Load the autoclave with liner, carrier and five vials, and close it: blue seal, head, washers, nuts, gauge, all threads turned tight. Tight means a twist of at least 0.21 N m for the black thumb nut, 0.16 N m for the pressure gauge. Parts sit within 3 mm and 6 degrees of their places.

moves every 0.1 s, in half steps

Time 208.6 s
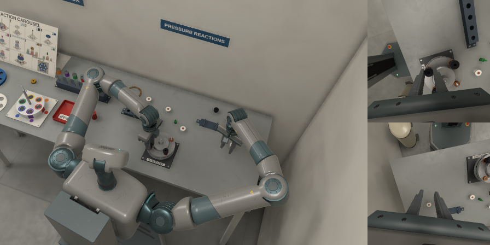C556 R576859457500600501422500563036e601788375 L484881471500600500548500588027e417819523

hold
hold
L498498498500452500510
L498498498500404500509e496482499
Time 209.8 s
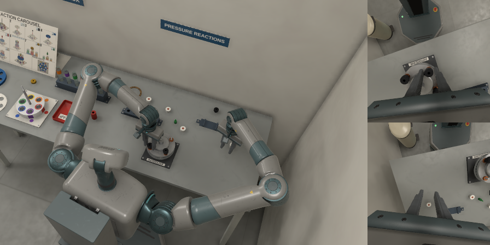C556 R576859457500600501422500563036e601788375 L484881471500600499408500540036e416810522

L498498500500354500500
L498498500500354500500e498470492
L498498500500354500500
L498498498500354500500
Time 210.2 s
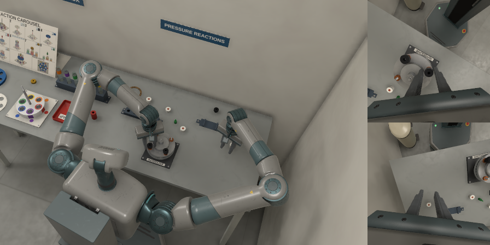C556 R576859457500600501422500563036e601788375 L484881471500600499409500458036e415805521

L498498498500354500500
L496498499500354500500e500468490
L498498498500354500500
L498500498500354500500
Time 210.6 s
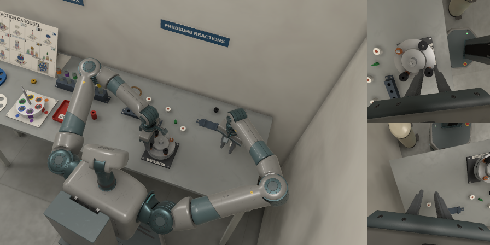C556 R576859457500600501422500563036e601788375 L484881471500600500472500404036e415800520

L498498498500354500500
L496498501500354500500e501466487
L498498500500354500500
L498498498500354500500
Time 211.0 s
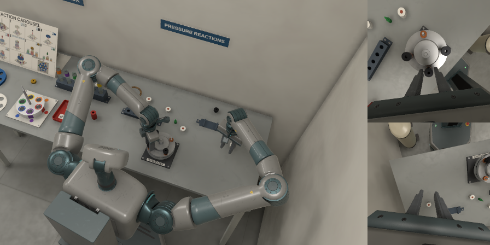C556 R576859457500600501422500563036e601788375 L484881471500600500553500415036e415794518

L498498498500354500500e503464485
L498498498500354500500
L498498498500354500500
L498498498500354500500e504460481
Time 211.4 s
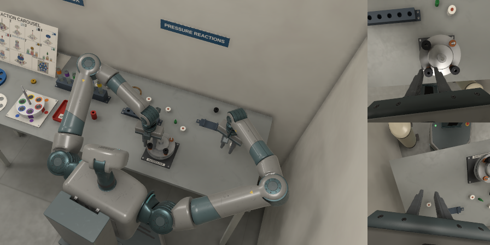C556 R576859457500600501422500563036e601788375 L484881471500600500599500484036e416787515

L496498499500354500500
L496498501500368500500
L498498498500448498500
L498500498500538498474
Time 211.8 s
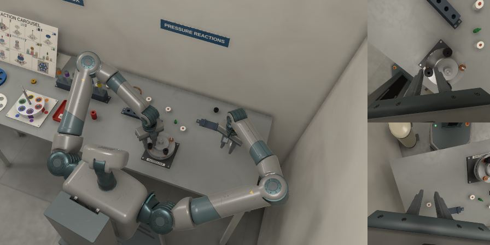C556 R576859457500600501422500563036e601788375 L484881471499600500585501553036e416781512

L498500498500608500500e500532516
L498500500500636500500
L498500500500646500500
L498500500500648500500
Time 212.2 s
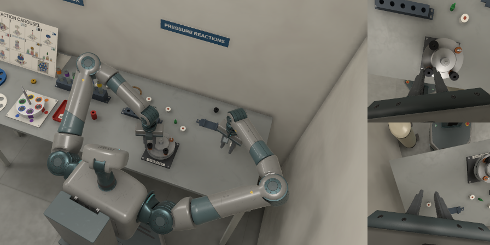C556 R576859457500600501422500563036e601788375 L484881471500600500599500488027e416787515

L498500500500648500500e498542519
L498500500500646500500
L498500500500646500500
L498500500500646500500
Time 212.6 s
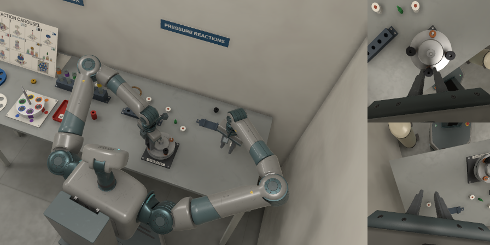C556 R576859457500600501422500563036e601788375 L483881471500600500556500417027e416794518

L498500500500646500500e499538513
L498500498500646500500
L498500498500646500500
L498500498500646500500e502536510
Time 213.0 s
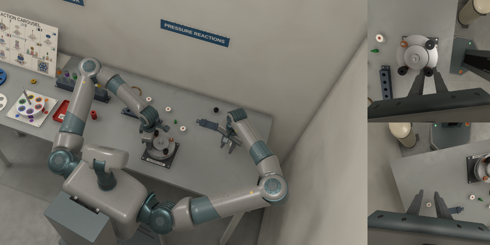C556 R576859457500600501422500563036e601788375 L483881471500600500485500401027e415800520

L498500498500646500500
L498500498500646500500
L498500498498646500500e502534508
L498500498498646500500
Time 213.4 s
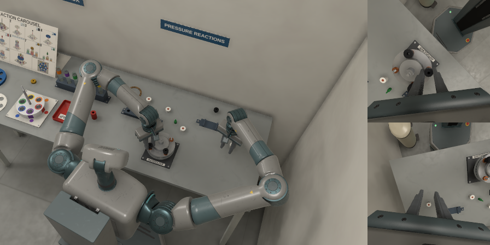C556 R576859457500600501422500563036e601788375 L483881471500600500411500454027e415805521

L498500498500646500500
L498500498500648500500
L498500498500648500500e503530505
L498500498500646500500
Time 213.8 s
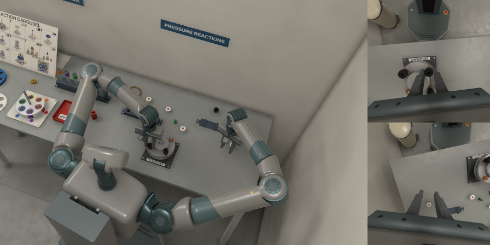C556 R576859457500600501422500563036e601788375 L484881471500600500407500537027e416811522

L498500498500646500500
L498500498500646500500
L498500498500646500500e505526503
L498500498500646500500
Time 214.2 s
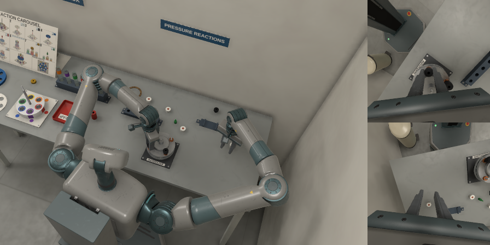C556 R576859457500600501422500563036e601788375 L484881471500600500466500594027e417815523

L498500498500646500500
L498500498500638500500
L496500499500600500500
hold
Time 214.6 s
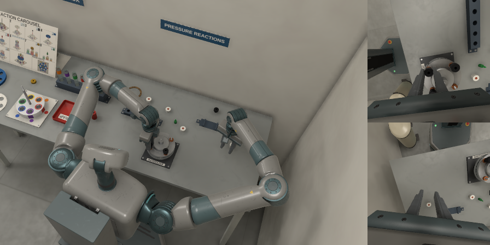C556 R576859457500600501422500563036e601788375 L484881471500600500542500591027e417819523

hold
hold
hold
hold
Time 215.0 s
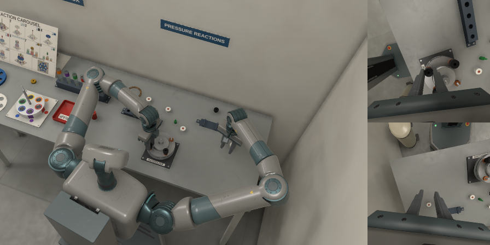C556 R576859457500600501422500563036e601788375 L484881471500600500549500587027e417819523

L498500498500454500510e500488498
L498500498500408500509
L498498500500370500500
L498498500500360500500
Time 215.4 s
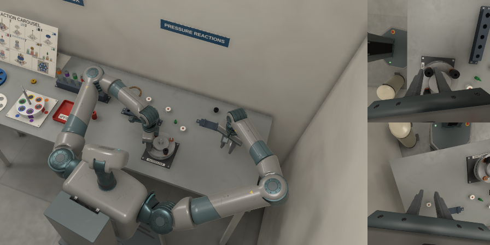C556 R576859457500600501422500563036e601788375 L483882471500600500501500600036e417817523

L498498500500356500500
L498498498500356500500e497476497
L498498498500356500500
L498498498500356500500
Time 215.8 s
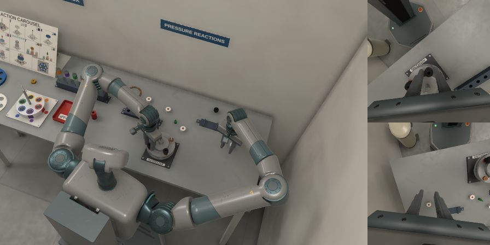C556 R576859457500600501422500563036e601788375 L484881471500600500427500568036e416813523

L498498498500356500500e497472495
L498498498500356500500
L498498498500356500500
L498498498500356500500
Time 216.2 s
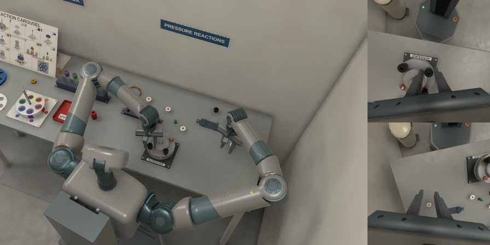C556 R576859457500600501422500563036e601788375 L484881471500600499400500491036e416808522

L498498500500354500500e498468492
L498498500500354500500
L498498500500356500500
L498498498500356500500
